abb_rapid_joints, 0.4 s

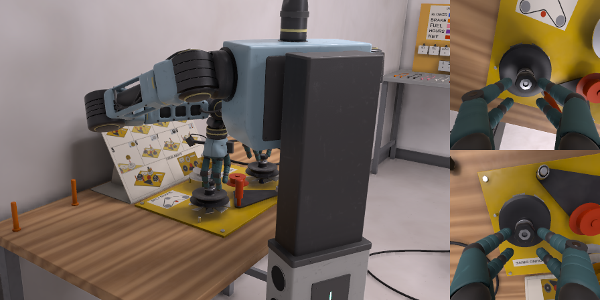R joints 85 41 -105 102 82 -73 -50, 453 -152 109, 0 0 -100, -39 92 0, 38, tips 19 -28 131, 19 27 131, -19 27 131, -19 -27 131. L joints 62 41 -92 135 -120 91 52, 274 88 108, 0 0 -100, 73 -68 0, 38, tips 19 27 131, 19 -28 131, -19 -27 131, -19 27 131. Torso joints 779. Base. Camera -892 616 608, 86 -41 -30, -42 -91 2
T_ROB_R: MoveAbsJ [85.1,41.3,-104.7,102.5,82.1,-73.5,-50.3], vmax, fine, tool0;
T_ROB_R: g_MoveTo 38.3;
T_ROB_R: Set_thumb [18.6,-27.6,130.6];
T_ROB_R: Set_index [18.6,26.8,130.9];
T_ROB_R: Set_middle [-18.6,26.6,130.9];
T_ROB_R: Set_ring [-18.6,-27.0,130.8];
T_ROB_L: MoveAbsJ [61.7,40.6,-92.1,134.9,-120.0,90.9,51.7], vmax, fine, tool0;
T_ROB_L: g_MoveTo 38.1;
T_ROB_L: Set_thumb [18.6,26.8,130.8];
T_ROB_L: Set_index [18.6,-27.5,130.9];
T_ROB_L: Set_middle [-18.6,-27.0,131.0];
T_ROB_L: Set_ring [-18.6,26.7,131.1];
Set_torso [779.4];
Set_base [0.0,0.0,0.0];

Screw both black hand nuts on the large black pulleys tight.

T_ROB_R: MoveAbsJ [86.9,40.6,-107.3,105.7,82.0,-72.3,-107.8], vmax, fine, tool0;
T_ROB_R: Set_thumb [18.6,-27.4,130.5];
T_ROB_R: Set_index [18.6,26.6,130.9];
T_ROB_R: Set_middle [-18.6,26.6,130.6];
T_ROB_R: Set_ring [-18.6,-26.9,130.2];
T_ROB_L: MoveAbsJ [53.5,39.2,-82.9,131.5,-122.4,95.8,107.0], vmax, fine, tool0;
T_ROB_L: g_MoveTo 38.2;
T_ROB_L: Set_thumb [18.6,27.5,130.6];
T_ROB_L: Set_index [18.6,-27.6,130.9];
T_ROB_L: Set_middle [-18.6,-26.9,131.1];
T_ROB_L: Set_ring [-18.6,26.6,131.1];
Set_base [-0.1,0.1,0.0];
